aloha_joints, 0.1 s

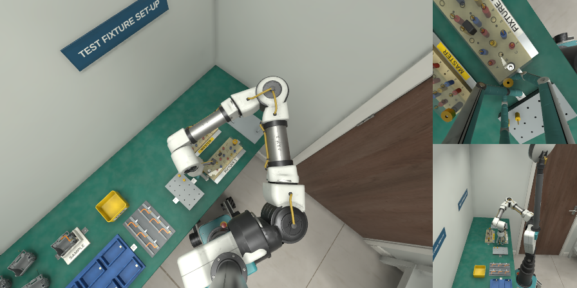R joints 113 26 -109 123 -88 81 139, 376 -50 17, 6 -14 -99, -71 69 -14, 37, tips 0 37 173, 17 10 200, -17 9 200. Torso joints 242. Base. Camera 151 -28 939, 33 -15 -93, -42 -91 0
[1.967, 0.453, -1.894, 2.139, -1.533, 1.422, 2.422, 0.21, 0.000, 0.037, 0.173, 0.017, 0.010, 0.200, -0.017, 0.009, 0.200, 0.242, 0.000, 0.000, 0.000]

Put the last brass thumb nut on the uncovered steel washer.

[1.971, 0.455, -1.890, 2.140, -1.528, 1.425, 2.422, 0.13, 0.000, 0.036, 0.173, 0.009, 0.009, 0.198, -0.008, 0.009, 0.198, 0.242, 0.000, 0.000, 0.000]
